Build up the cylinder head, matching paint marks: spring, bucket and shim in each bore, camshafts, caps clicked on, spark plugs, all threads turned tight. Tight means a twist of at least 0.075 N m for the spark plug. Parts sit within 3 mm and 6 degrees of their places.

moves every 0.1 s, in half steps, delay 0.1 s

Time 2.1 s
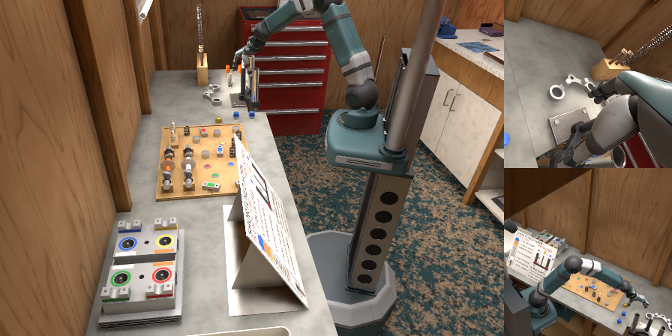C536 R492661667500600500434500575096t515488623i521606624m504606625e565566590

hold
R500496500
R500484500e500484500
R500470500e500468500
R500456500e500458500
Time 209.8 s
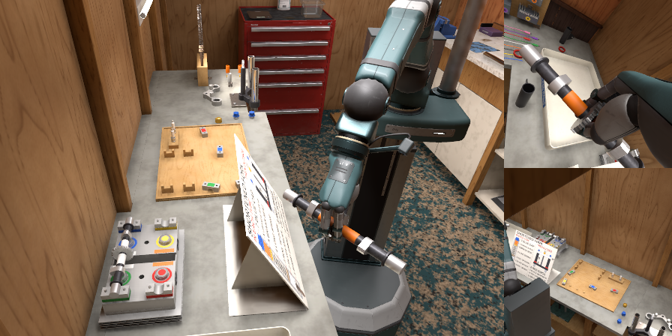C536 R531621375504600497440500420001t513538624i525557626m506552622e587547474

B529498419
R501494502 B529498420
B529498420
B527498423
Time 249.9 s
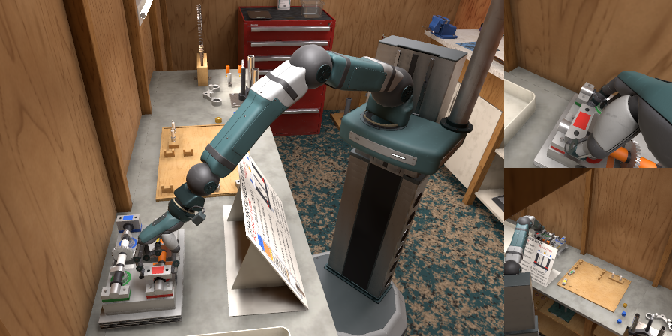C536 R448676394503592461400500490037t515511624i515581626m506545562e535577459

R502508479
R503512478497500501500
R502514482497500501500
R501514491
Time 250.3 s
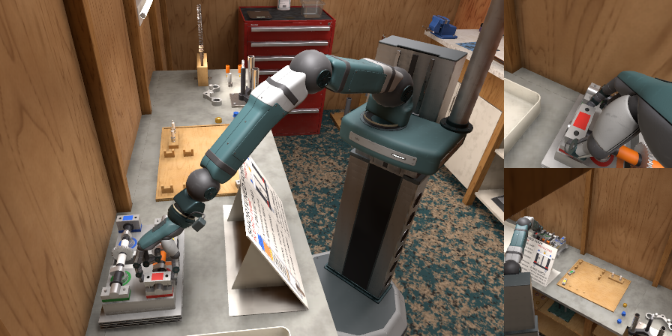C536 R449678390504591459400500490037t515511624i515581626m506545562e535580457

R501514498
R500512500
R501512503t500506500i501494500
Rt500502500i500498500
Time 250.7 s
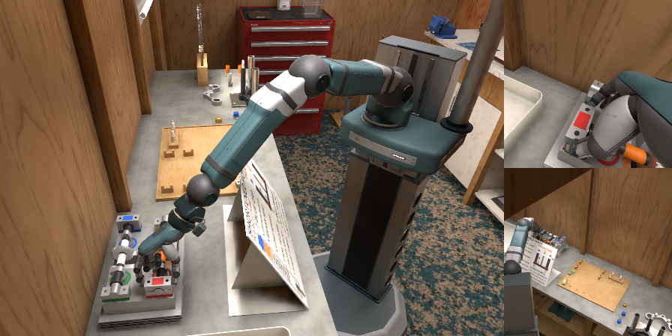C536 R449681389504591459400500490037t515511624i515582626m506545562e534582457

Rt500499500i500501500
Rt500497500i500503500
R500504500t500495500i500505500
Rt500494500i500506500m500499505
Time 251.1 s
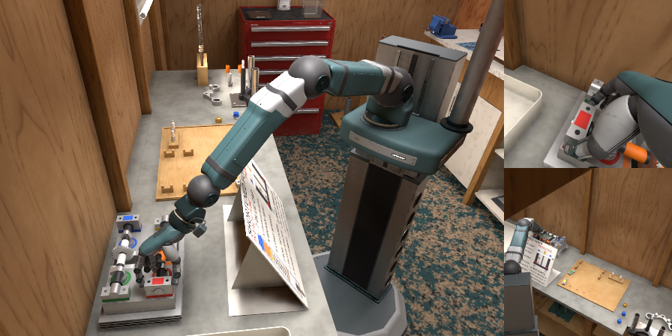C536 R449681390504591459400500490042t515508624i515585626m506545562e534583457

Rt500497500i500504500m500499506
Ri500501500m500500506
Rm500500506
Rm500500505
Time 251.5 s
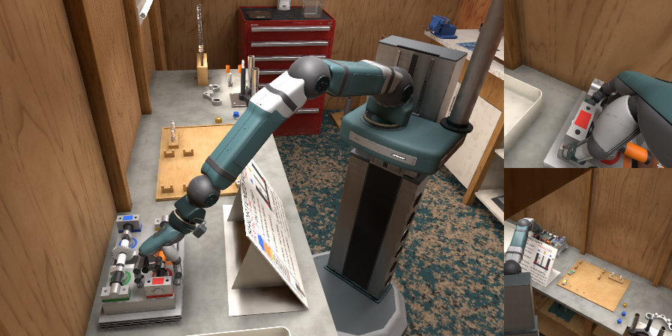C536 R449681390504591459400500490046t515505624i515589626m506544570e534583457

Rm500499504
hold
hold
R500494500505494503500m500500501
R501490498510488507500
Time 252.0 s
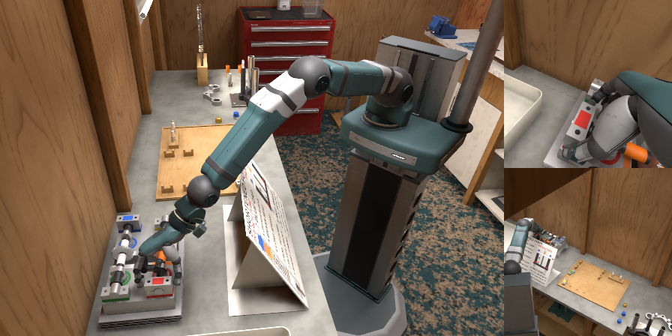C536 R449681390504591459401500490045t515505624i515588626m506543574e534582457

R501486498512484508500
R499486497512484508500
R499486497513484509500
R501486498513482509500t500506500i500495500
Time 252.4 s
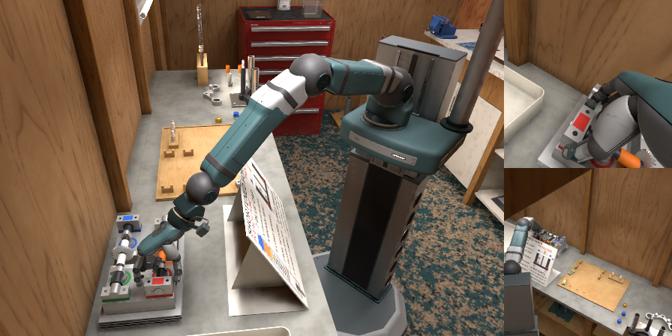C536 R449679389502595468403495478046t515505624i515588626m506543574e535581457

R501486498513484506500t500512500i500489500
R499488497512486503500t500512500i500489500
R499494494512490496500t500511500i500489500
R499498494509496489500t500509500i500488500
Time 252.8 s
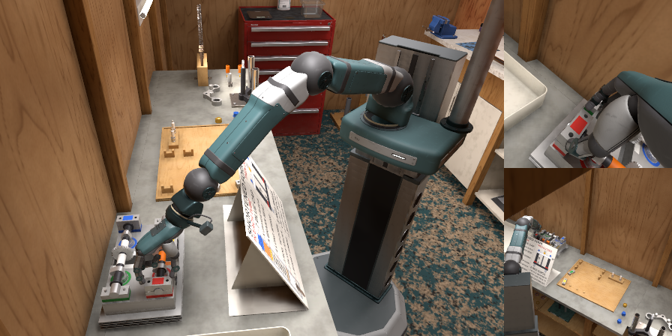C536 R449676389502597477406494467029t515516624i515578626m506543574e535581457

R499498497506500492500t500508500i500492500
R500500500t500508500i500493500
R500510500t500502500i501494499
R500522500t501512497i502483496m500500498
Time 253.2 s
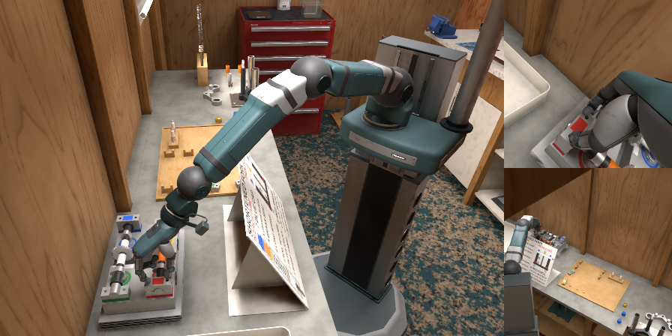C536 R449676389507598481406500466014t515526624i515567626m506543574e535583456

R500530500t500503499i500495499m499500500
R502542501t501511498i501492498m500500498
R500552500t500513497i501492497m500500497
R500560500t500510498i501494498
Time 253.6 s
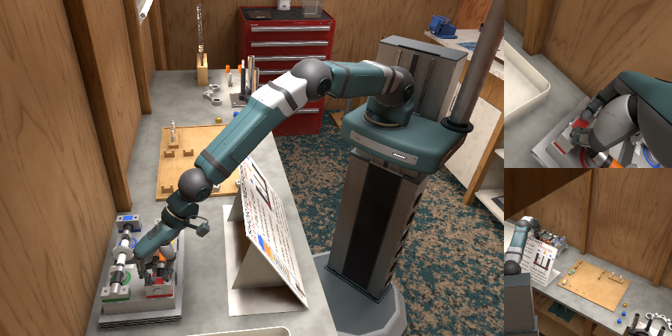C536 R449677389506598480406499466004t517531623i516557623m506543573e534585456

R497562498t498497502i498510503m500500502
R494558498t498488503i498520504m500500502
R494544498t498479503i499523503m500500502
R498528499t498477503i499524502m500500501
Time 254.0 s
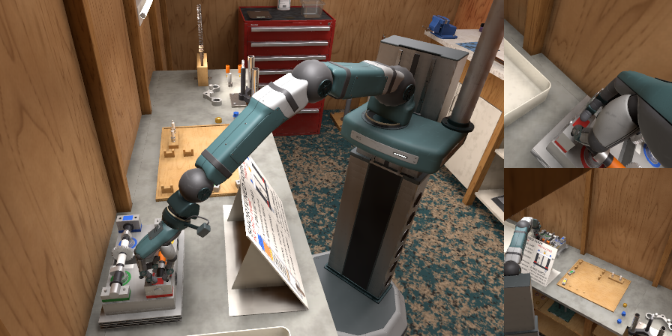C536 R449677389506598481406499466006t517530622i516559624m506543573e534585456

R500508500t497476502i499524501
R503490502t497475502i499522501
R503474502t497479500
R500464500t500497500i500497500
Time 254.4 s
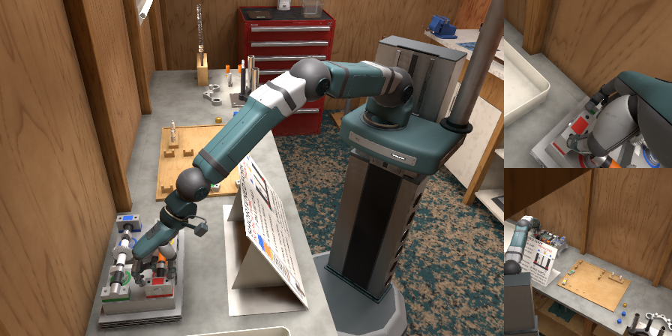C536 R449676389507598481406500466041t514508625i515585625m506543574e535582456

R500476500t501509500i500491500
Rt501512500
R500500500
Ri500498500
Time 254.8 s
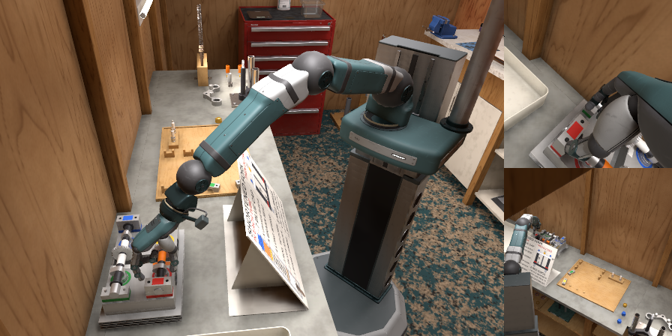C536 R449672389507598481406500466032t515514625i515579625m506543574e536580457

hold
R499498502t501492500i500508500
R492480512502498501500t501488500i500512500
R486458524505498503500t500490500
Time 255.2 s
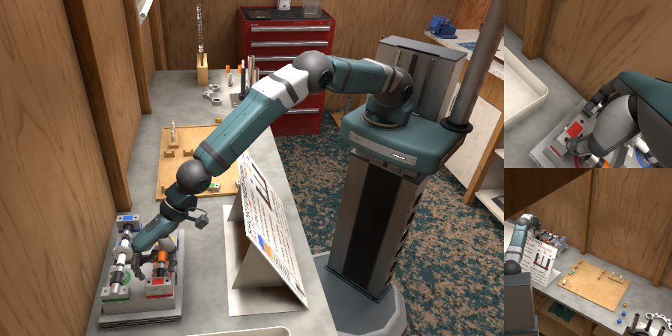C536 R448670390506598481406499466039t515510625i515584625m506543574e536579457

R482434545507496504500
R480420566509498504500
R481416589509500504500t500499500
R487424609510500507500
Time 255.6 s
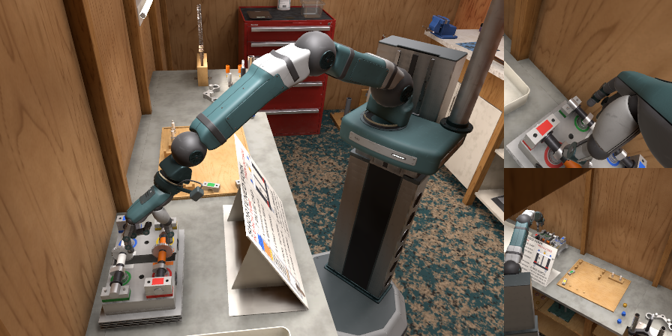C536 R444655403503599487407498464047t515504624i515589625m506543574e537566465

R494436624510502507500
R501446628509506504500
R505454633511506502500
R509464638511508502500
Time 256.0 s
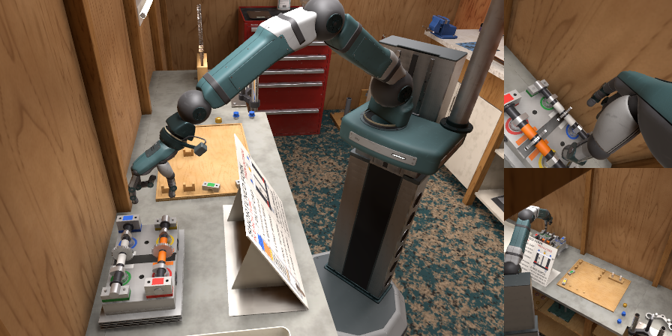C536 R444642430499600494406496467047t515504624i515589625m506543574e543551477

R515476640511508502500
R519484640511510502500
R525494642509510501500
R531502641509510501500
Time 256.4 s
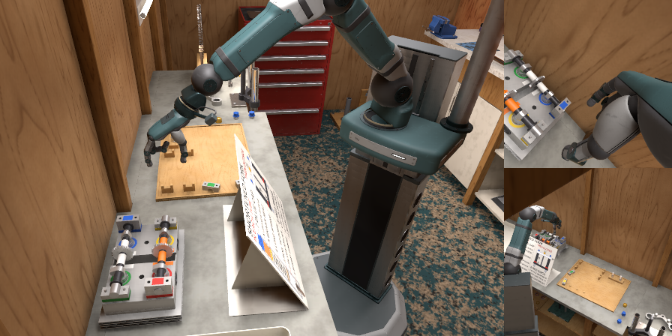C536 R448638459496600500404496473047t515504624i515589625m506543574e550541489

R535512639511510502500
R538522637509512501500
R546536632510512499500
R553548625510510499500
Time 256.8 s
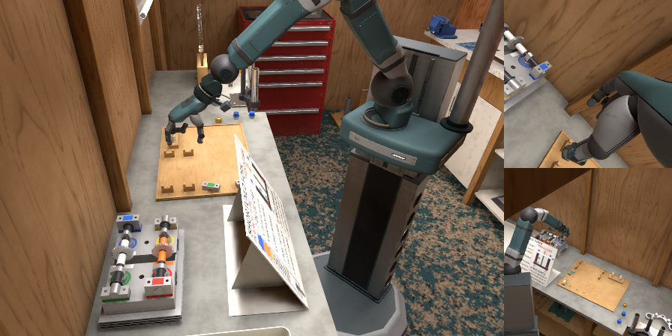C536 R457643487495600507402497481047t515504624i515589625m506543574e555536499

R561560613510508499500
R567570605510508499500
R572582594510506499500
R575592579510506499500
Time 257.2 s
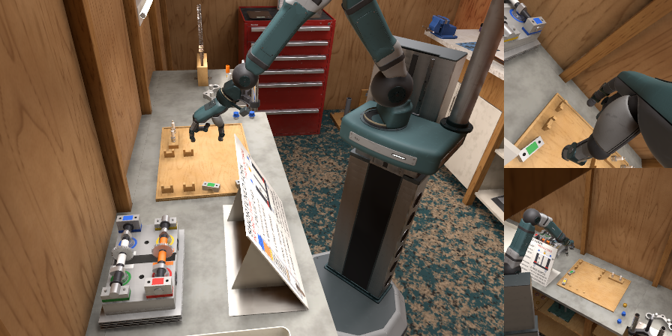C536 R471658509496599515401498487047t515504624i515589625m506543574e555536506

R579602562508504498500
R579606543508500498500
R576604527508498498500
R568598517508496498500
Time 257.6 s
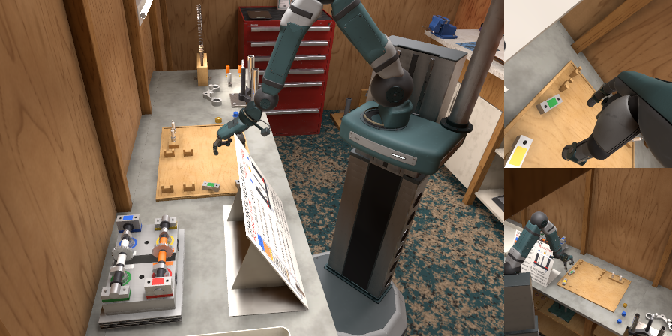C536 R489682519496598521401499487047t515504624i515589625m506543574e545544511

R554578510
R537552506503498499500
R519526503
hold
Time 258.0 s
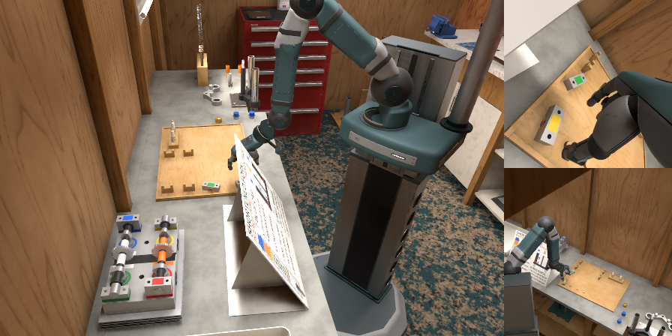C536 R496692520496597524401500486047t515504624i515589625m506543574e537552514

R502500501500500500500
R500500500
hold
R501508496506492502500
R502518489512482503500
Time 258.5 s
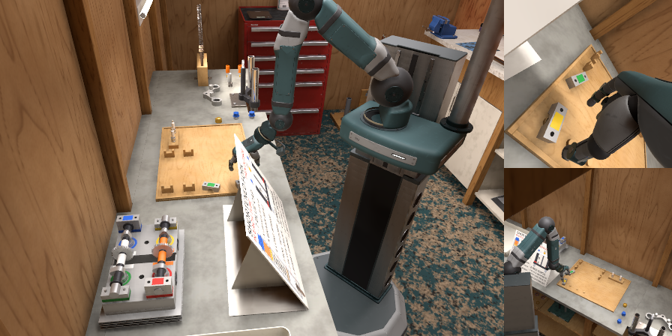C536 R496692520495597525401500484047t515504624i515589625m506543574e537553514

R504526483518474505500
R505530482521472504500
R504534486517478504500
R504538491511486502500
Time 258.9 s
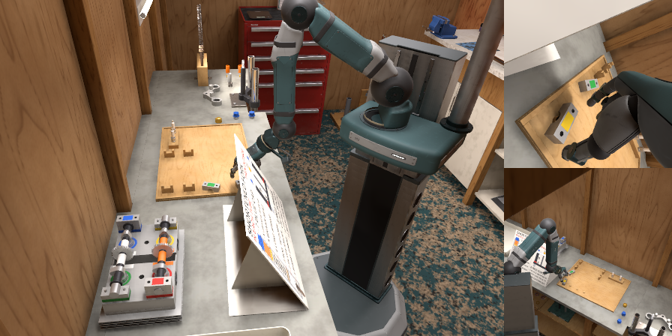C536 R497699517487592536406500466047t515504624i515589625m506543574e531560512

R501536496
R499530497t500504500i500494500
R500516500
Rt500504500i500494500
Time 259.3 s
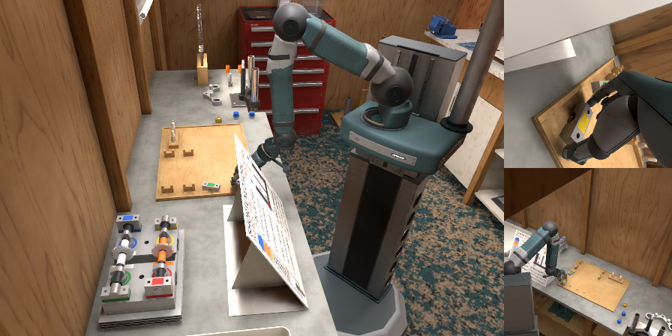C536 R497705517486592537407500464042t515506624i515585625m506543574e527567512

Rt500504500i500494500
R501500498t500504500i500495500
Rt500504500i500499500
Rt500502500i500497500
Rt501506500i501493500m500500498
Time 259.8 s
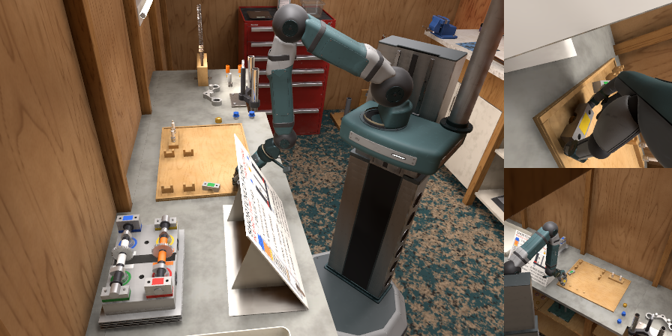C536 R497705517486592537407500464038t515509624i515581625m506543574e527567512

Rt501507500i501491500m500500497
Rt501508500m500500497
Ri500492499m500500497
Rt500509499m500500497
Rm500500497
R499498502
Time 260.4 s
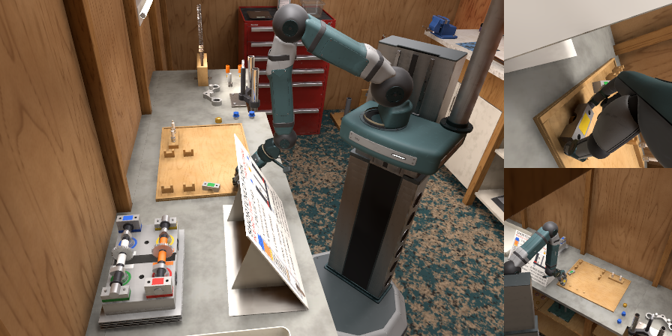C536 R497705517486592537407500464037t515509624i515580625m506543568e527567512

R496482502m500500497
R491466506500502500500
R472470524500506500500m500500497
R448484545500510500500
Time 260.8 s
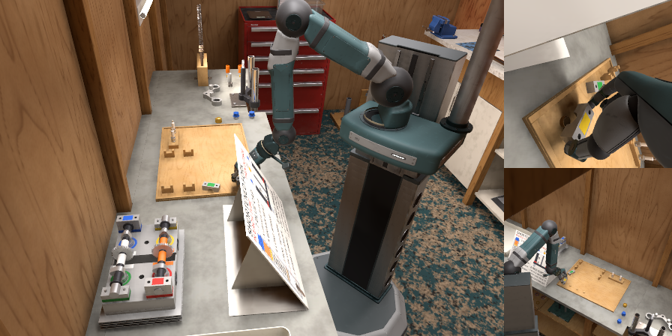C536 R494700519486592537406500465037t515510624i515580625m506543565e530562513

R433494556500510500500
R432500558500510500500m500501498
R439508551500510500500
R453516541
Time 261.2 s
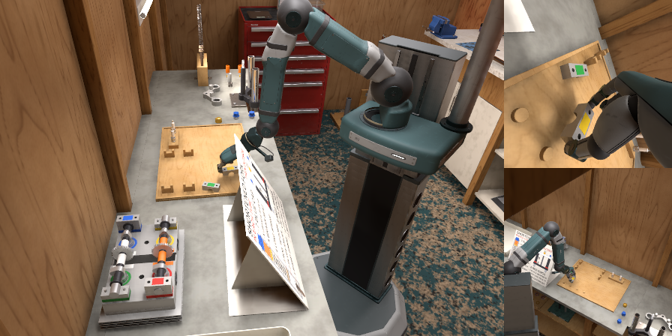C536 R481700531490592538404500473037t515510624i515580625m506544563e530564518

R473526525502504501500
R492528509499504502500
R499516502493510500500
R499504502485518497500
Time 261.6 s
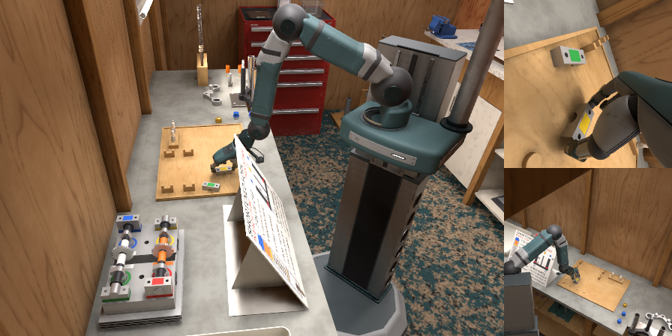C536 R477705534491593537403500477037t515510624i515580625m506544563e528569520

R498500503478526497500
R497500505473534497500
R498500506469538499500
R500500507471540500500
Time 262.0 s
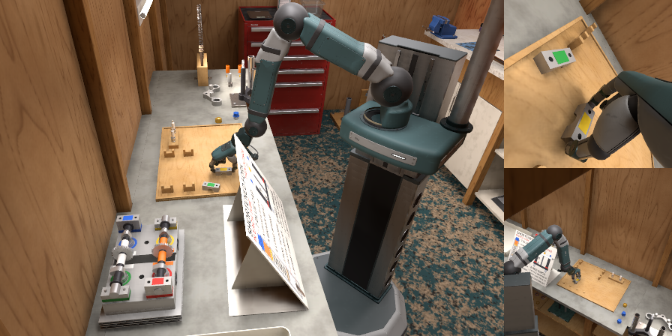C536 R477705534499598519400499500037t514510624i515580625m506544563e529568522

R501500506472540503500
R501500506472540505500
R501500506474540507500
R503502507473540508500t502508500m500501500
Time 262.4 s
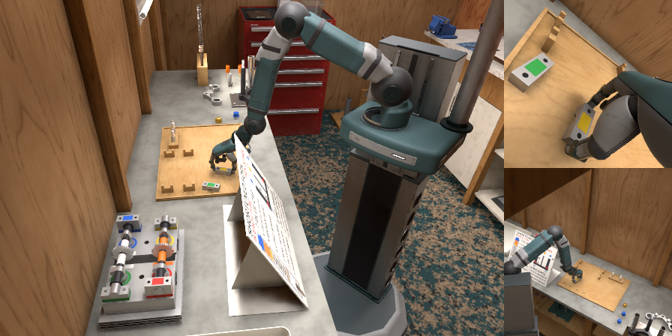C536 R477705535499600499405499530037t514510624i515580625m506544563e529568524

R504502505474538509500
R505502503475538512500
R505502503476538515500
R504500505476536518500
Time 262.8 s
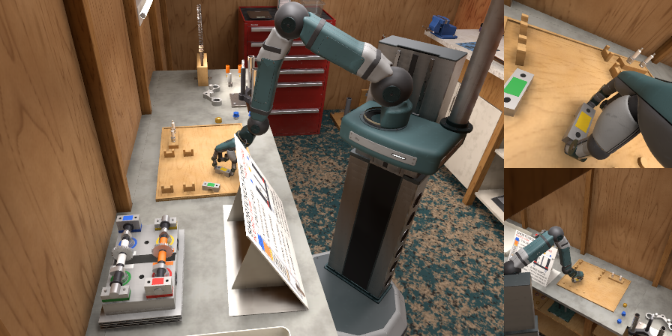C536 R477705535487597481417500556038t515510624i515580625m506545563e529569526

R504492505480530515500
R502478501484522513500
R488454492
R469436482499496502500
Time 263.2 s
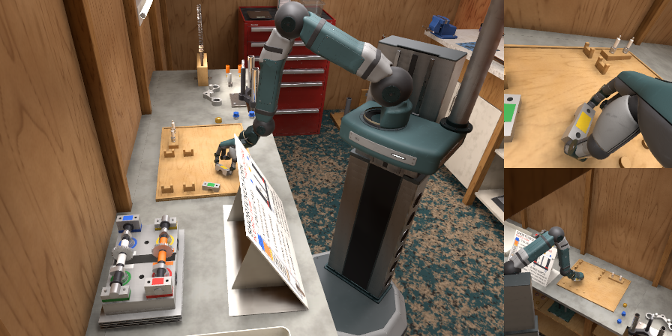C536 R476700534475593473427500569038t515510624i515580625m506545563e531566525

R437432460504484498500
R409438442504478498500
R398438427505476496500
R400438416505474496500
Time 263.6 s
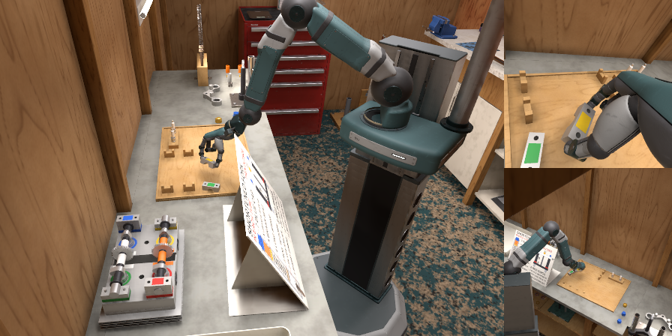C536 R460686523480594473418500558038t515510624i515580625m506545563e533558517

R413438403507472497500
R426442391507470497500
R443448380507468497500
R459454371508468498500
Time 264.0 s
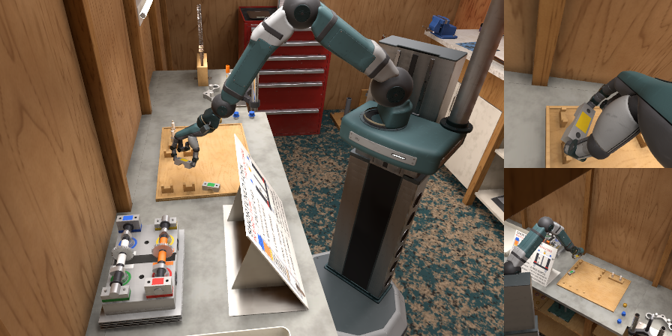C536 R444674501489596474408500538038t515510624i515580625m506545563e533556505

R476464363508466498500
R491476359508466498500
R502490357508466498500
R509504357508464498500
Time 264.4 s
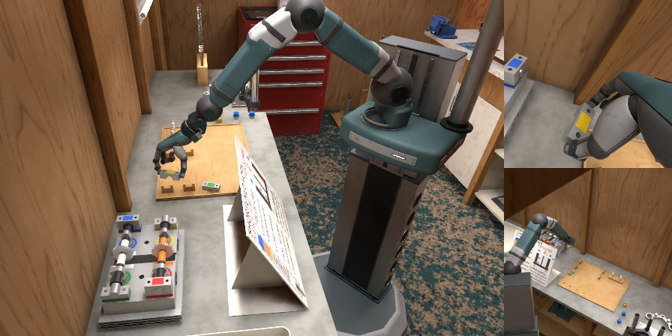C536 R441669473497598478401499513038t515510624i515580625m506545563e534556493

R509518369508466498500
R504528382507470500500
R501530409504478501500t499508500
R501524438504484501500
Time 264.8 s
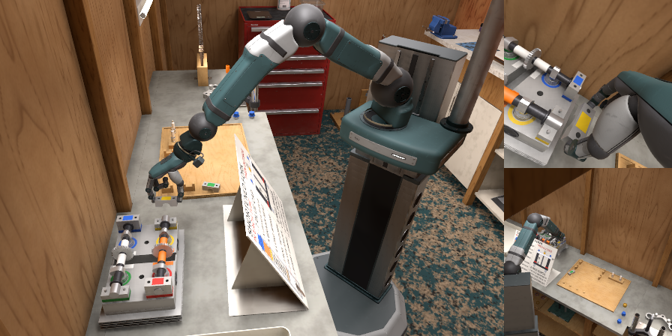C536 R442674449501599484400500492038t515510624i515580625m506545563e532563482

R501512467
R502504487
hold
hold
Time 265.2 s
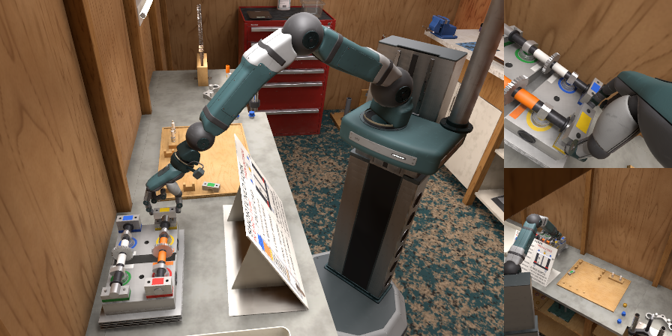C536 R442676445502599485401500488038t514510624i515580625m506545563e532565480

R499508502
R495518504499502502500
R496520502
R499516502
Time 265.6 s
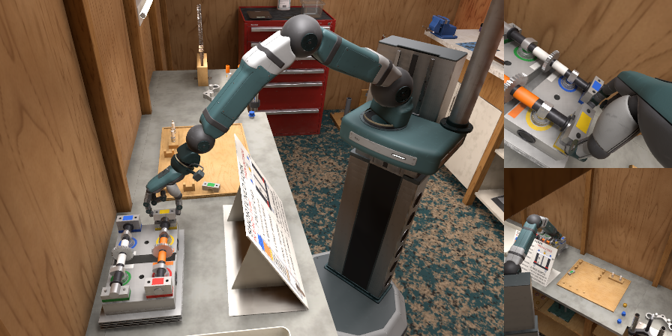C536 R442679445501599485401500489038t514510624i515580625m506545563e530567480

R501514498500500500500
R501512498t501506500i501494500
R499508497t500502500i500498500
R500504500t500499500i500501500
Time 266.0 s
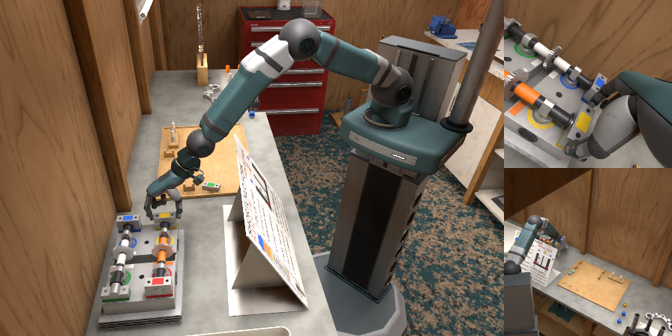C536 R442681445501599485401499489038t515509624i515580625m506545563e530568479

Rt500497500i500503500
Rt500495500i500505500
Rt500495500i500507500m500499505
Rt501498500i500505500m500498507
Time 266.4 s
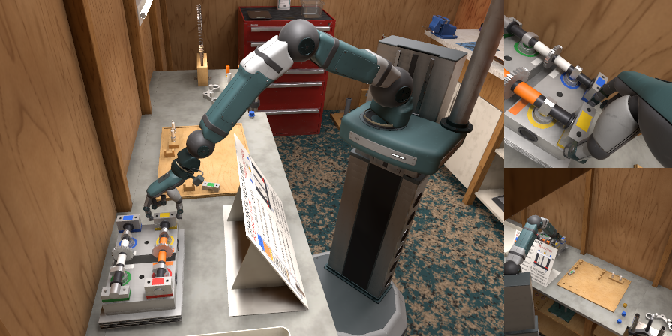C536 R442681445501599485401500489046t514504624i515587625m506544565e530568479

Rt501500500m500498507
Rm500500506
Rt500501500m500500505
hold
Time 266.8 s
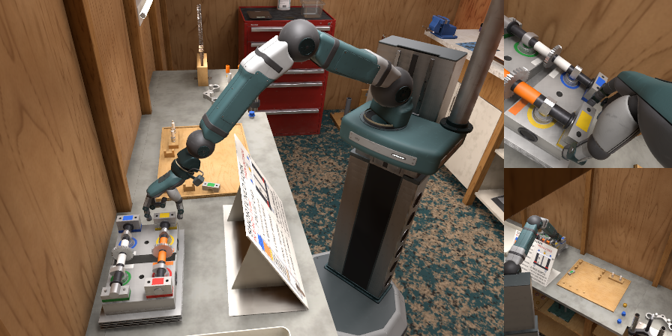C536 R442681445501599485401500489046t515505624i515588625m506543572e530568479

hold
R501494498504494501500
R501490498509488501500
R499488497511486502500
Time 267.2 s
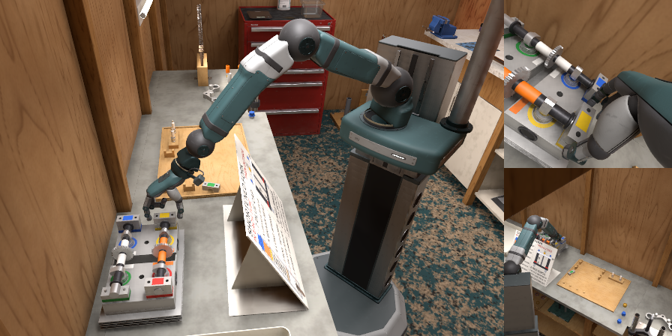C536 R442680445502599488401500484046t515505624i515588625m506543574e530568479

R499486497511484505500
R501486498511484505500
R501486498512484503500t500506500i500494500
R502486497511486502500t500512500i500488500
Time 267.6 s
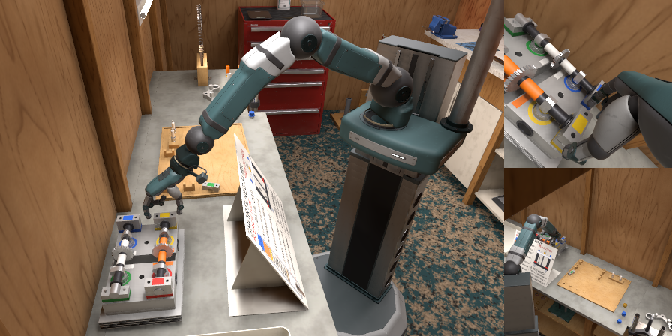C536 R442677445500600496404498473044t515506624i515587625m506543574e531566479

R503488495508488498500t500511500i500488500
R502494497506494499500t500510500i500488500
Rt500509500i500488500
R500510500500500500500t500509500i500495500
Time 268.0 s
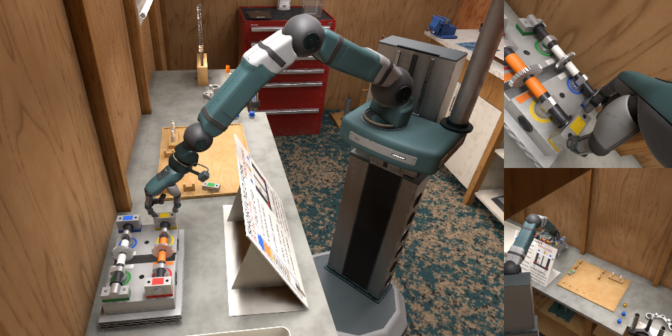C536 R442676444500600500405500467023t515519624i515571625m506543574e531565479

R500520500t500509500i500495500
R500526500t500502499i500494499
R500536500t501516496i502482495m500500498
R502546501t503529491i505471489m500500497
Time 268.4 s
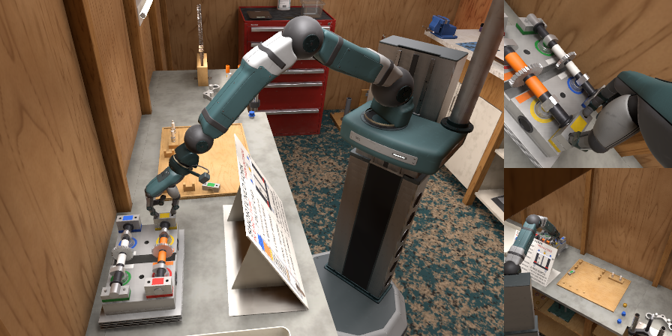C536 R442677444499600500405499467016t514522624i515563624m506543573e531567478

R502554501t504534488i506471487m500500497
R496554499t504531490i502485493m500500497
R489548498t504526492i500497500m500500497
R487526498t503517496i498509505m500500499
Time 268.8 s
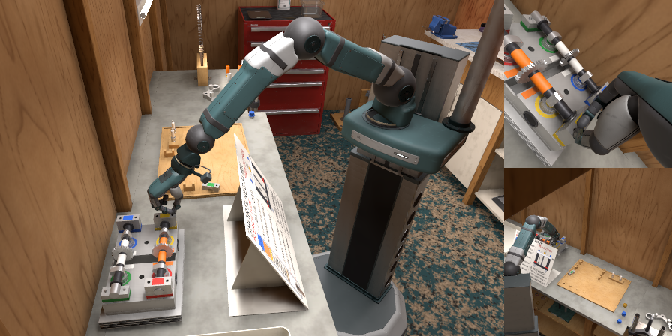C536 R444678444501600500405501467000t514529622i520539615m506543569e530568478

R487502498t502500501i496525509m500500503
R488478499t501487502i496529508m500500502
R497456501t501481503i497529506m500500502
R503464502t500486502m500500502
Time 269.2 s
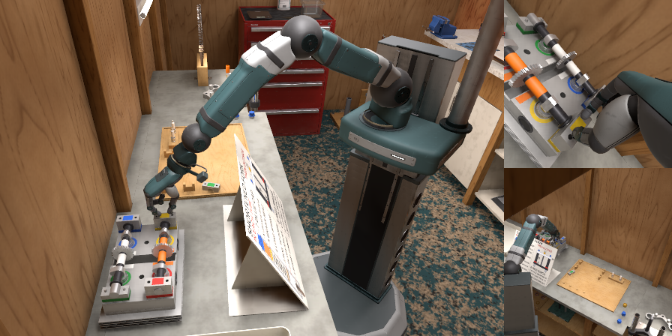C536 R442673444501600500405501467019t515522624i515568625m507543571e532564479

R502486501
Rt500499500m500500502
hold
hold
